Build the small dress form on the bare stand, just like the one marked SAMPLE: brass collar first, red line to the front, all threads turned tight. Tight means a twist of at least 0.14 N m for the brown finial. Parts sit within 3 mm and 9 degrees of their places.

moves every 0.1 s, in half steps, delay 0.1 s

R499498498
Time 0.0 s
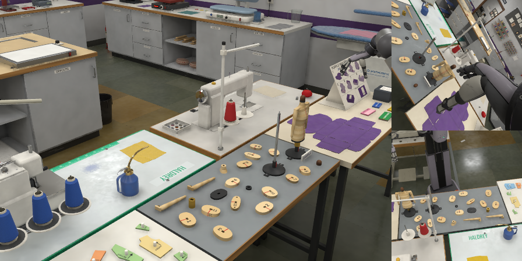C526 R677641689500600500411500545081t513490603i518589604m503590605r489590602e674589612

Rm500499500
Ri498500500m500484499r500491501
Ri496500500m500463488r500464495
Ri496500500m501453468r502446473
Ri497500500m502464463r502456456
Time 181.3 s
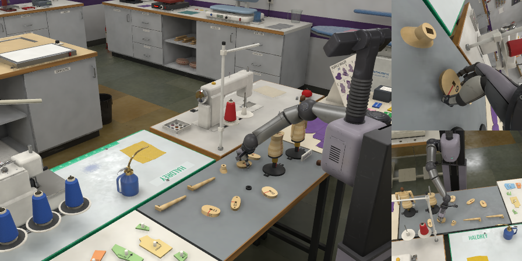C526 R561754690523597511457500590034t513508604i513573606m505536560r491534553e620665648

Rm500500497r500500498
R501494497r500500498
R502474499m500500497r500500498
R506446498500498500500
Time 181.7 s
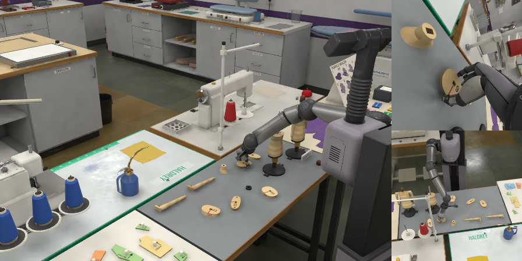C526 R561754690523597511457500590034t513509604i512573606m505536557r491534551e620665648

R514412497501494497500m500500497r500500498
R521384494501490497500
R529364493503488497500
R535356491501486497500m500501499r500501498
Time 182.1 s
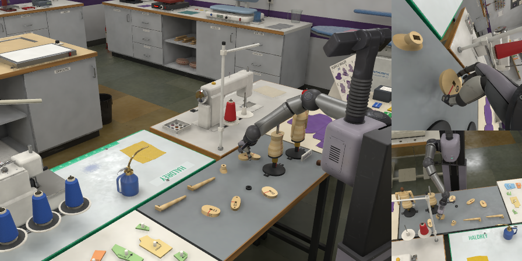C526 R563741690524596513454500589034t513509604i512573606m505536554r491534549e623655650

R539352490501484497500
R543350488501484497500
R544350488501484497500
R546352485501484497500m500501499r500501499
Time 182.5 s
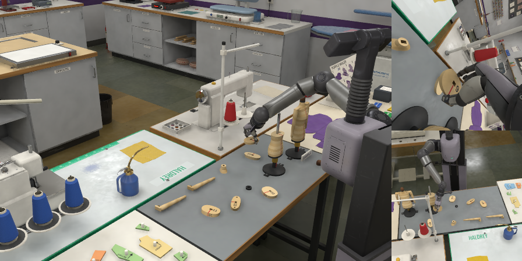C526 R570715689523596516446499584034t513509604i512573606m505537553r491535548e636632652

R548352484499482498500
R548352484499482498500
R549354484499482498500
R553358482499482498500
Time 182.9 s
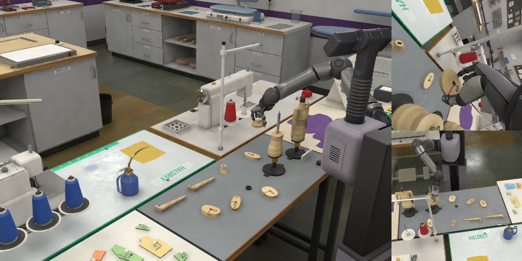C526 R577695687522596518439499579034t513509604i512573606m505538552r491536547e647621650

R560374478499480498500
R567396473498480501500
R576432469496480501500
R577464467497482503500
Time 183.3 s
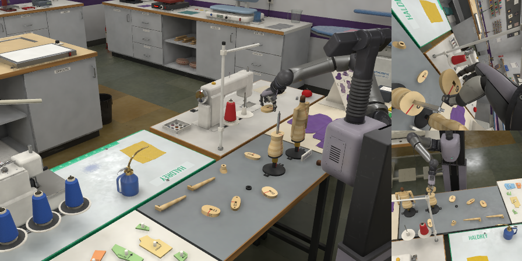C526 R586676684520596520431500572034t513509604i512573606m505538552r491536547e663613647

R563490470497486503500
R545506477496490501500
R525512486
R511512494
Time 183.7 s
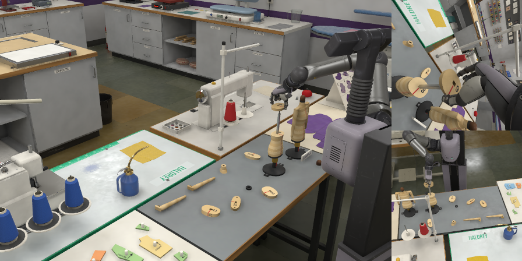C526 R596674679517597519425500566034t513509604i512573606m505538552r491536547e679613646

R503508497
hold
hold
hold
